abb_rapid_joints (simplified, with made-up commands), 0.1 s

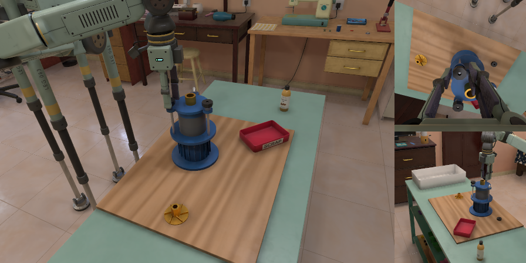R joints 63 101 -73 122 -72 98 -152, 610 -2 234, 0 0 -100, -56 83 0, 37. Torso joints 573. Base. Camera 1096 -421 572, -56 59 -58, 76 65 -6
MoveAbsJ [63.2,100.7,-72.9,122.5,-71.8,98.5,-152.1], v10, fine, tool0;
g_MoveTo 37.2;
Set_torso [572.6];
Set_base [0.0,0.0,0.0];

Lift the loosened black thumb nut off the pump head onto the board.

MoveAbsJ [63.7,102.1,-73.7,122.3,-71.0,97.1,-140.7], v60, fine, tool0;
Set_base [0.0,-0.2,0.0];
